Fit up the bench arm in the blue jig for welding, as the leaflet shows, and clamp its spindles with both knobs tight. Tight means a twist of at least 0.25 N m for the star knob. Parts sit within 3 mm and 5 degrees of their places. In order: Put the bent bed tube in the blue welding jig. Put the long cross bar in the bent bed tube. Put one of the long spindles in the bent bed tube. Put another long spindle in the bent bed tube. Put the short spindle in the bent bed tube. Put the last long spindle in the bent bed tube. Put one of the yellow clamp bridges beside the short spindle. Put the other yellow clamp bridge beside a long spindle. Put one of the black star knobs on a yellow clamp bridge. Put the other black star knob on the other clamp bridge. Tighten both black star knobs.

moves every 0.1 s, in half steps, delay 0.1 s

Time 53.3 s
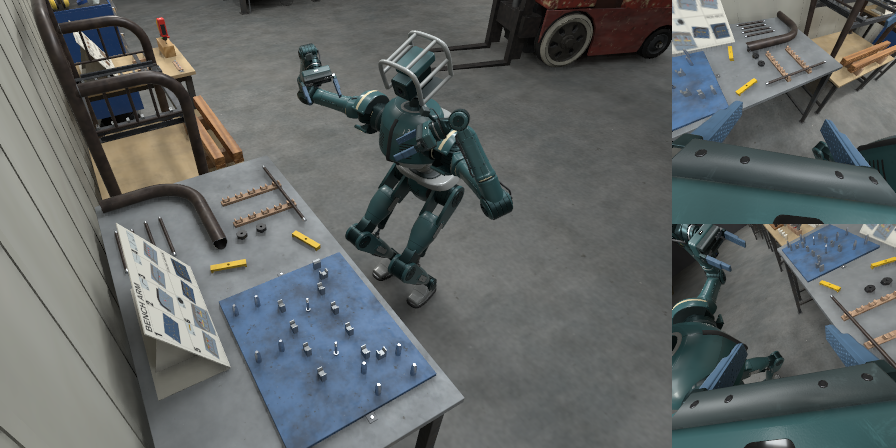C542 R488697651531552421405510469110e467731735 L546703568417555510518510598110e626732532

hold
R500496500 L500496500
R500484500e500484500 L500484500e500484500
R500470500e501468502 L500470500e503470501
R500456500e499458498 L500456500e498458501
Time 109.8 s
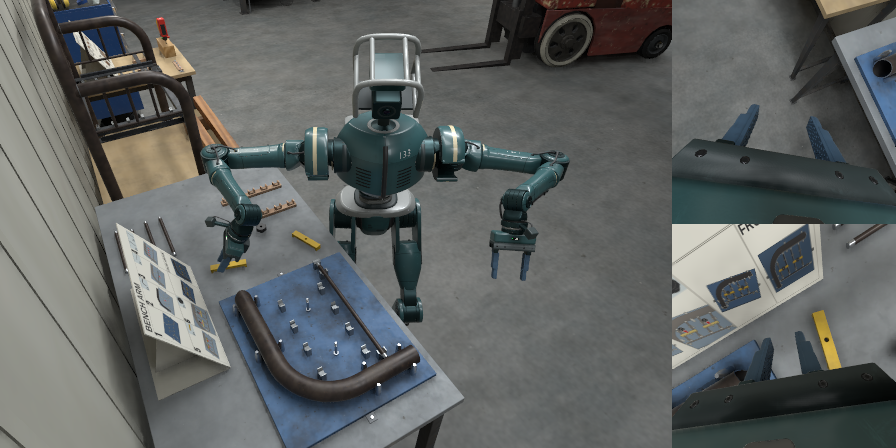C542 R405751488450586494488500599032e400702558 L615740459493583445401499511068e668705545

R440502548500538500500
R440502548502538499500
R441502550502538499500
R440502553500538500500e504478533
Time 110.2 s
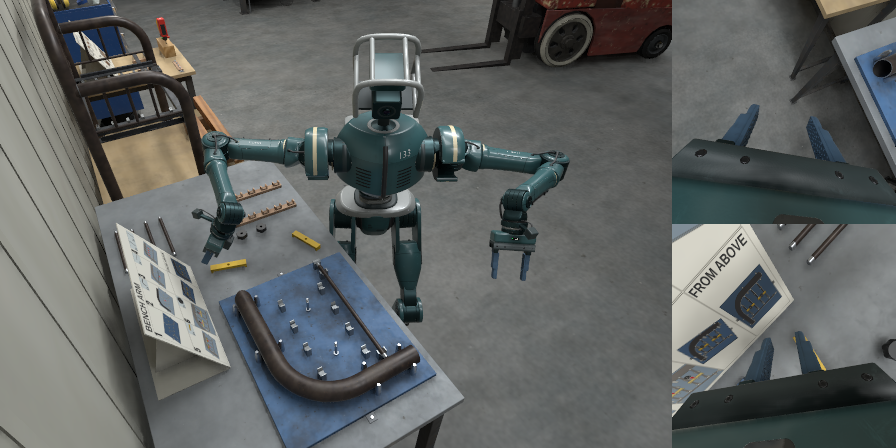C542 R393752498451587508515500599032e400695565 L615740459493583445401499511068e668705545

R439502555500538500500
R437502556499538498500
R436504559499540498500
R435504561500540500500
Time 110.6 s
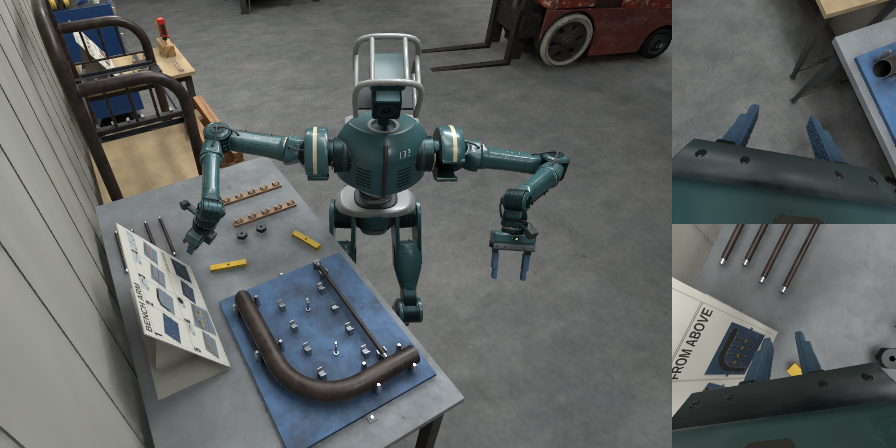C542 R380753509456588520542500591032e401690571 L615740459493583445401499511068e668705545

R434504564500538500500
R432504568500538500500
R429506571500538500500
R428508575500538500500
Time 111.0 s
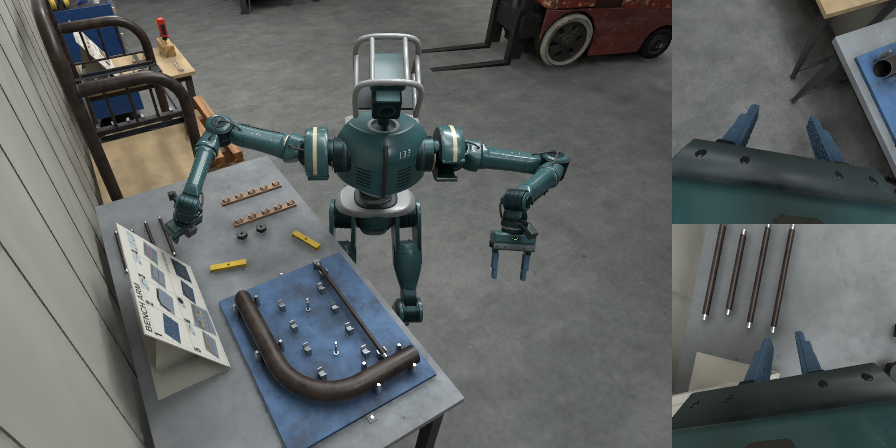C542 R366754523464588532566500575032e402686576 L615740459493583445401499511068e668705545

R427512578499536498500
R429516577499536498500
R439520569500532500500
R450524555501524502500
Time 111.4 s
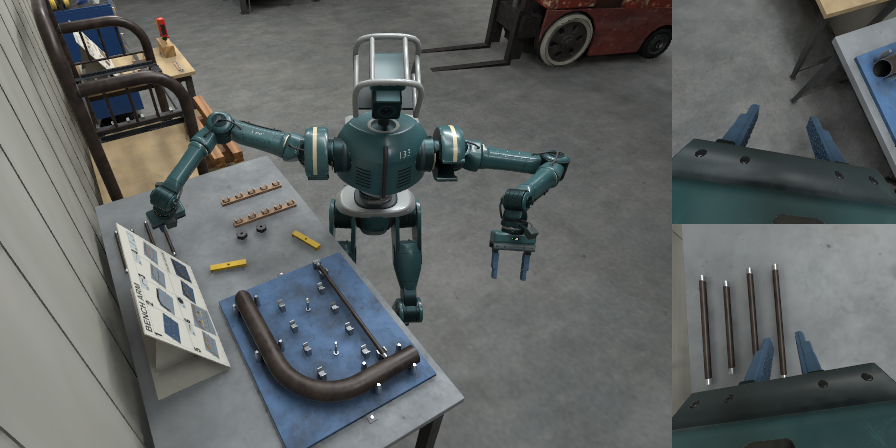C542 R351757539475588539584499555032e403685577 L615740459493583445401499511068e668705545

R470526535501512502500
R484526518
R494516507500500500500
hold
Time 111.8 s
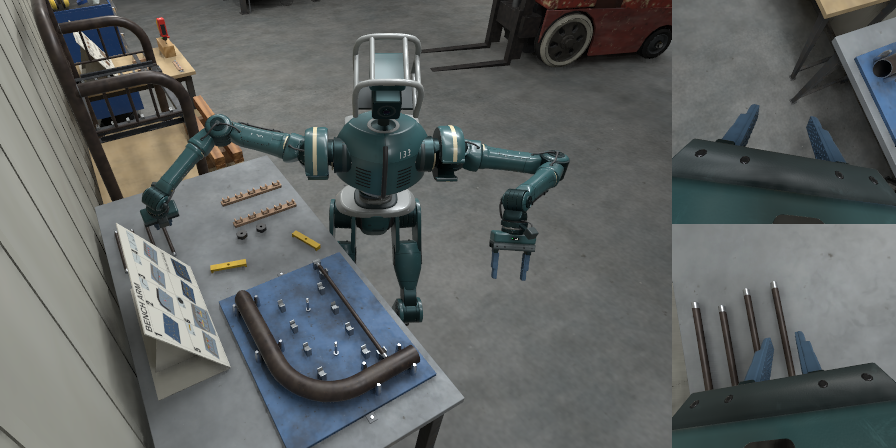C542 R345762546478588542588500548032e403686576 L615740459493583445401499511068e668705545

hold
hold
R500500500
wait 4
R498500501
hold
hold
hold
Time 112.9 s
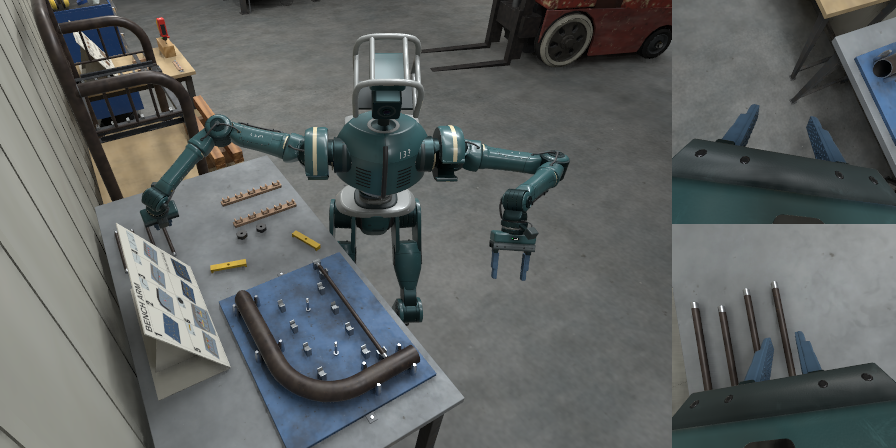C542 R344762546478588541588500548032e402686576 L615740459493583445401499511068e668705545

R500516496498500501500
R499530494496502500500
R499538494
R501538497500500500500e495522493
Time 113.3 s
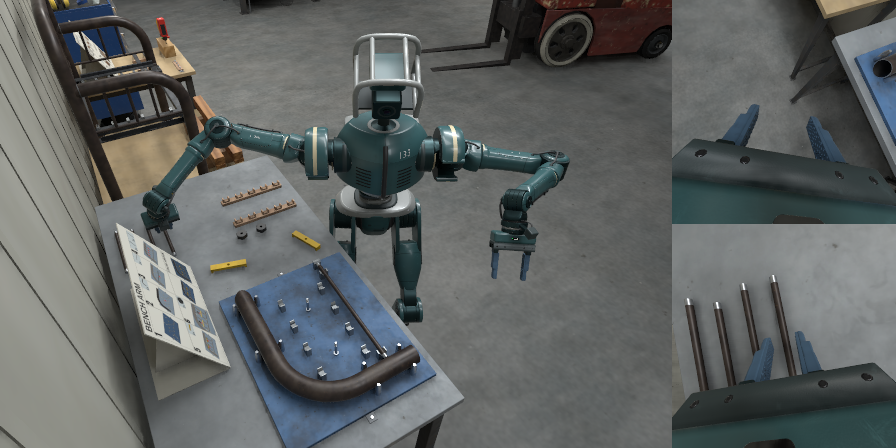C542 R344766545478589540588501547032e402687575 L615740459493583445401499511068e668705545

R501532497e497516493
R499524498e497512493
R500514500
hold
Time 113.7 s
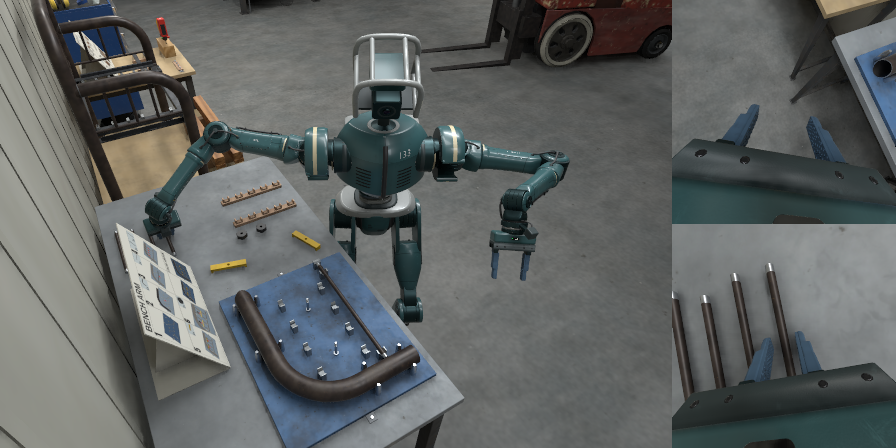C542 R344772545478589541588500547032e401691573 L615740459493583445401499511068e668705545

hold
R500500500500500500469
hold
hold
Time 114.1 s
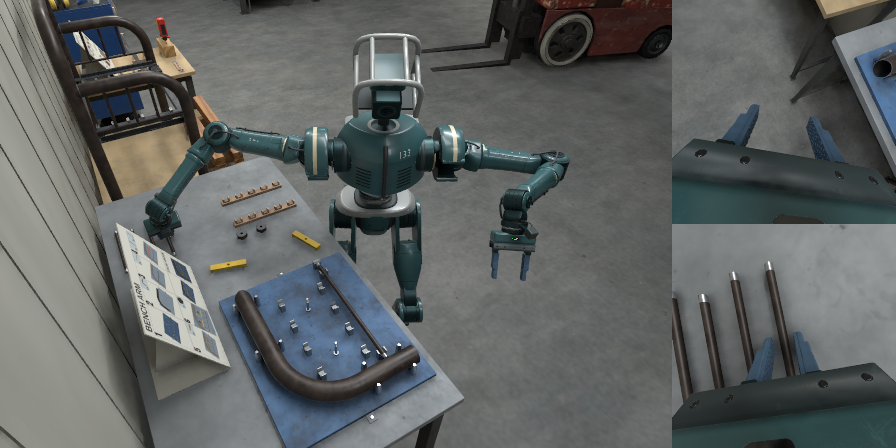C542 R344773545478589540588500547024e401691573 L615740459493583445401499511068e668705545

hold
hold
hold
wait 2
R513478494
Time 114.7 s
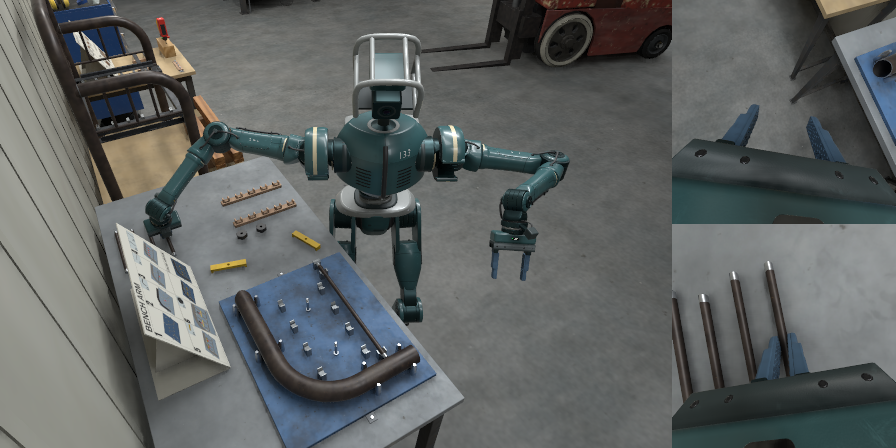C542 R344773545478589540588500547013e401691573 L615740459493583445401499511068e668705545

R531456486
R560448471
R584456458
R596470446
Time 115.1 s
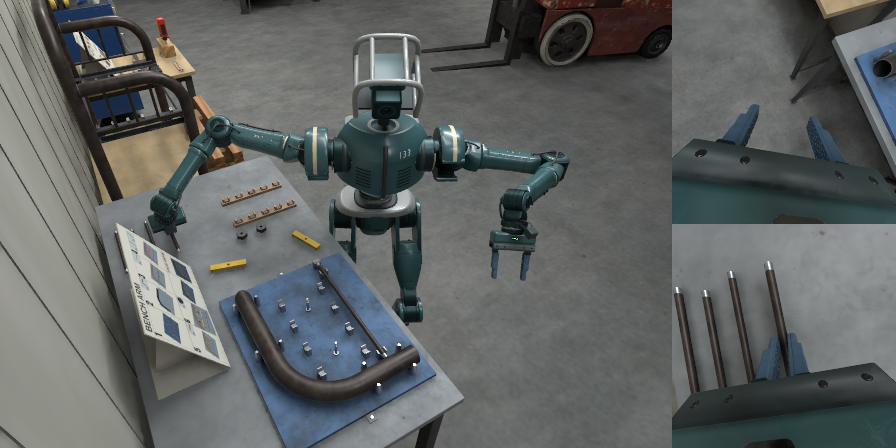C542 R353765540478589540588501547013e402687576 L615740459493583445401499511068e668705545

R597478442500500500500
R595486434499490498500
R593490428499480498500
R590492423499474498500
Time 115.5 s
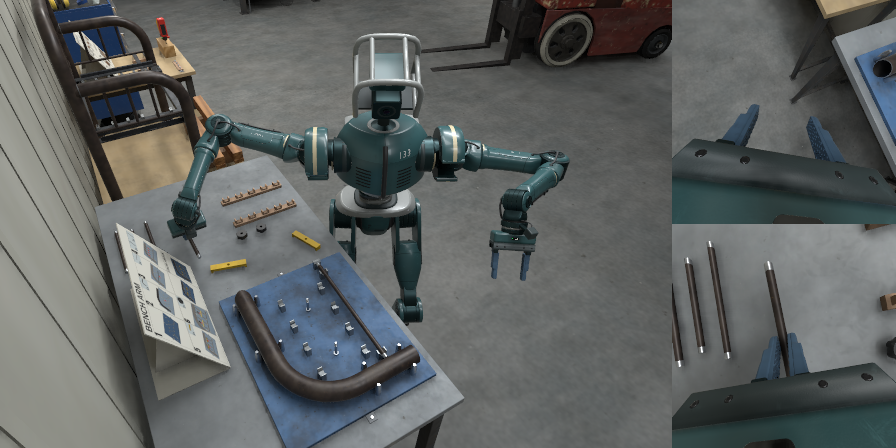C542 R373760528476589539586501552013e403686576 L615740459493583445401499511068e668705545

R584490419500470500500
R580490414500468500500
R576490409500466500500
R569488408500464500500
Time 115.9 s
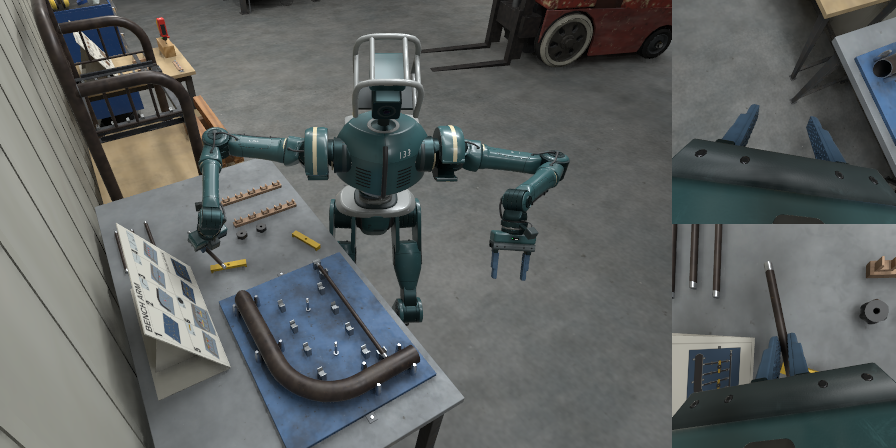C542 R390758511467589533572501569013e400693568 L615740459493583445401499511068e668705545

R565486405500460500500
R559484406500460500500
R553482407500460500500e514554419
R546480407500460500500e518532422
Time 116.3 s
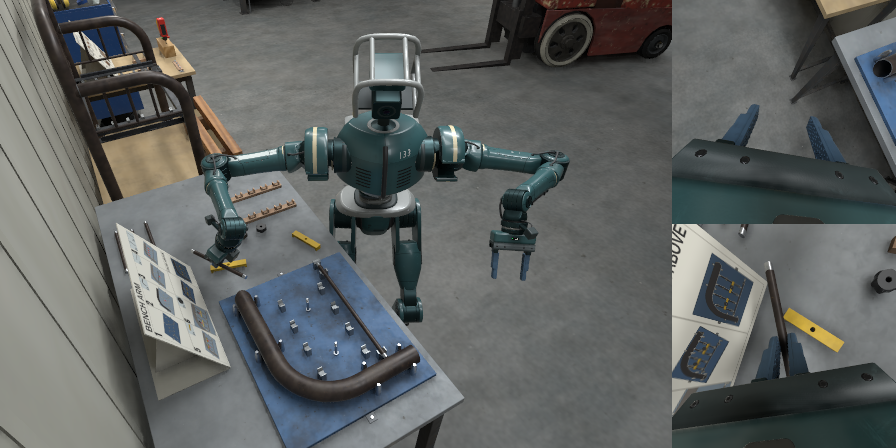C542 R404755491460589523550501587013e400707552 L615740459493583445401499511068e668705545

R545478408500460500500e520514426
R544478411500460500500e523508429
R544476411498458501500e526506431
R548474411498460501500e526496436
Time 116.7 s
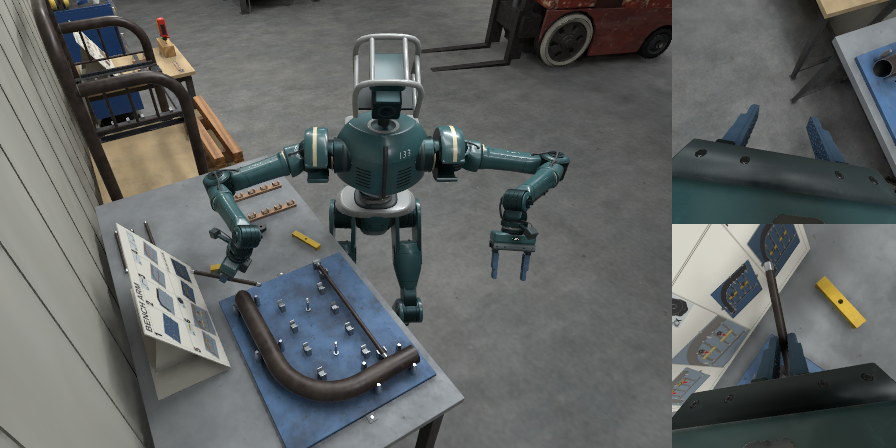C542 R412751475455589512527500596013e405712536 L615740459493583445401499511068e668705545

R553474413500460500500e531480432
R566472416500460500500e534468433
R577474422499460498500e537468435
R592480437499460498500e538470442
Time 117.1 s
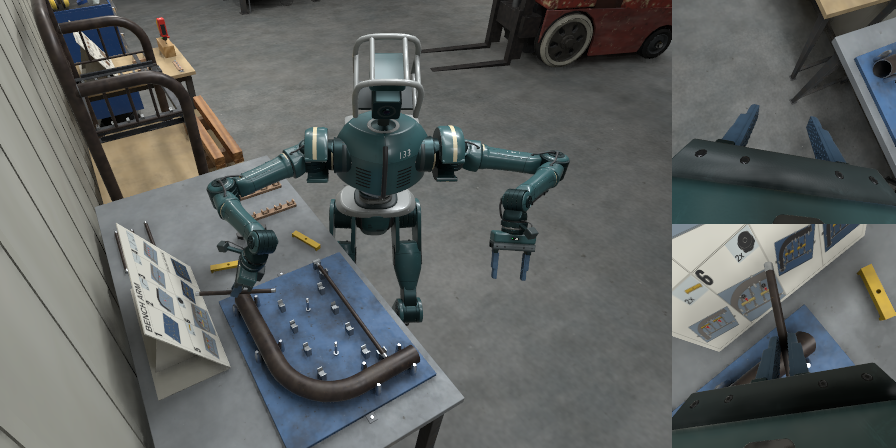C542 R425745454454589497494500600013e411709521 L615740459493583445401499511068e668705545

R603488452500462500500e538478448
R613498469498464501500e538480453
R615508482498468501500e537480455
R616518495500470500500
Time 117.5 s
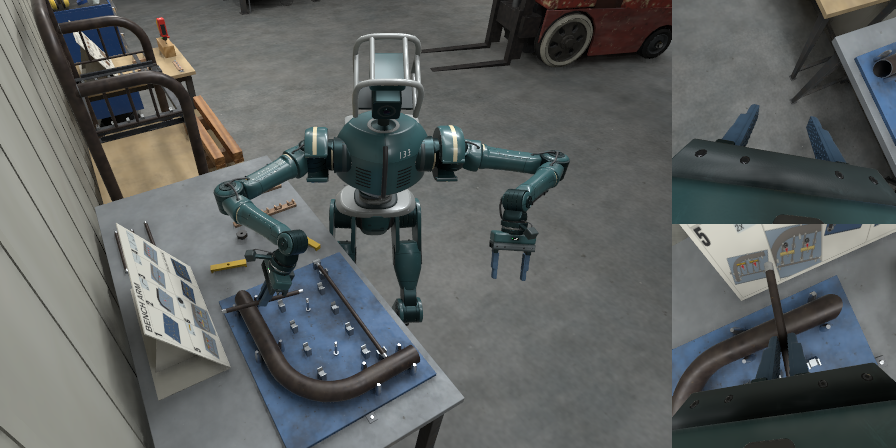C542 R447744445456588484467501594013e419704510 L615740459493583445401499511068e668705545

R612524501501472497500
R597532507501482497500e539500465
R576536508e538494468
R549536507
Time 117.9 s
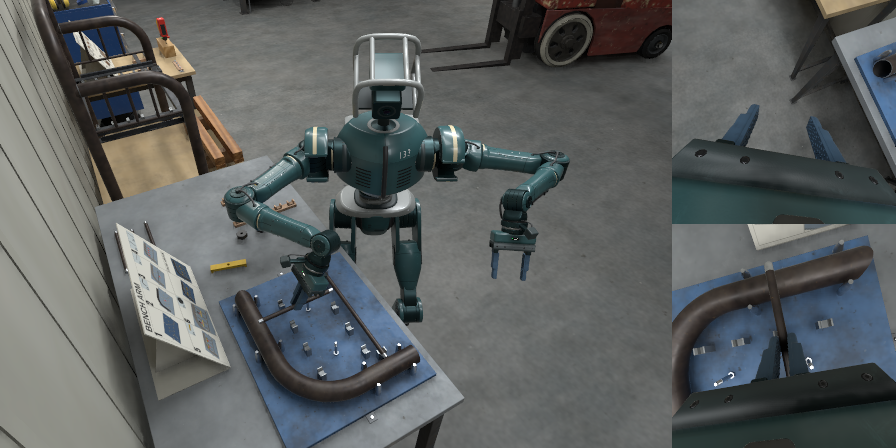C542 R469750445460589478453501588013e428703502 L615740459493583445401499511068e668705545

R526530504500500500500
R510516502
hold
hold
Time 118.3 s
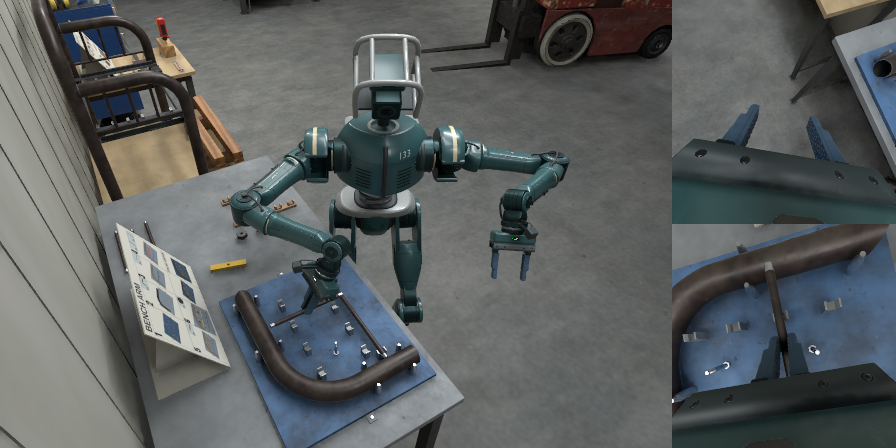C542 R474755446459589478453501588013e432704498 L615740459493583445401499511068e668705545

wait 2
R503514501
R504528500498500501500
R503534501
R503528501
